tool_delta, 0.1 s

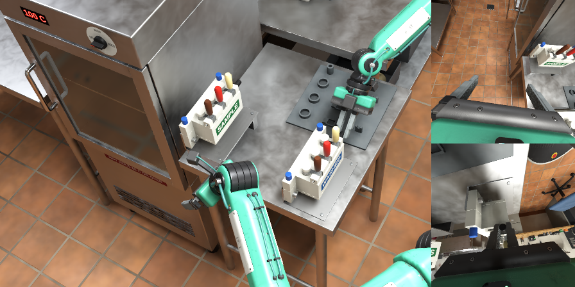R 157 1417 1045, -37 72 -59, 84 0 -54, 14. L -213 1231 780, -49 77 42, 65 0 76, 110. Camera 2398, -12 80 59, 99 15 0

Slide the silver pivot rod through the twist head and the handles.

R498500502500500500486 L500499500500500500500
